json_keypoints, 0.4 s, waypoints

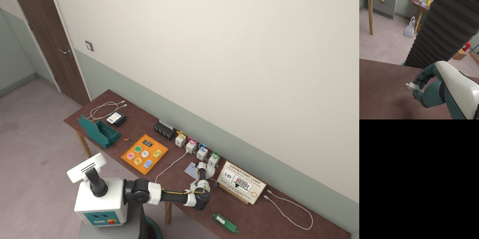R 144 -532 67, -22 -4 -98, -44 89 6, 6, tips 16 38 123, 24 60 126, 6 59 125, -10 42 56, -22 42 51. Base. Camera -459 -300 1617, 65 -8 -76, -7 -100 4
{"arm": {"points": [170.0, -527.0, 183.6, 149.6, -543.4, 65.7, 137.9, -519.8, 67.4], "thumb": [15.6, 38.5, 123.0], "index": [23.8, 60.3, 125.7], "middle": [6.3, 59.4, 124.6], "ring": [-10.4, 42.5, 55.7], "little": [-22.0, 42.0, 50.6]}, "base": [0.0, 0.0, 0.000]}

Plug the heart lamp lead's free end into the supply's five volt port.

{"arm": {"points": [215.5, -522.8, 202.6, 160.5, -528.0, 95.6, 160.5, -508.1, 96.6], "thumb": [16.7, 52.2, 117.8], "index": [22.1, 50.3, 122.3], "middle": [5.9, 51.9, 121.3], "ring": [-10.3, 43.3, 55.8], "little": [-21.5, 42.0, 50.4]}, "base": [-0.1, 0.1, 0.000]}
